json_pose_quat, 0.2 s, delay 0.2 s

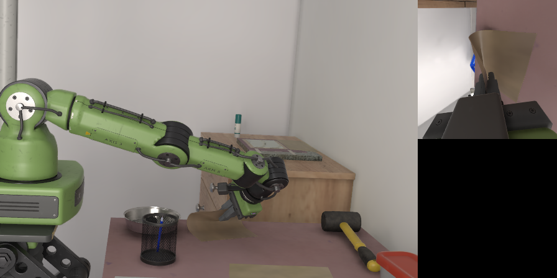R 499 172 52, -38 65 -66, 31 -59 -75, 6. Camera 247 -1250 493, 14 98 -17, 99 -13 7
{"arm": {"position": [0.499, 0.172, 0.052], "rotation": [0.395, -0.883, -0.225, 0.115], "gripper": 0.006}}

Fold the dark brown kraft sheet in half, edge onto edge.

{"arm": {"position": [0.502, 0.171, 0.047], "rotation": [0.387, -0.890, -0.215, 0.107], "gripper": 0.007}}
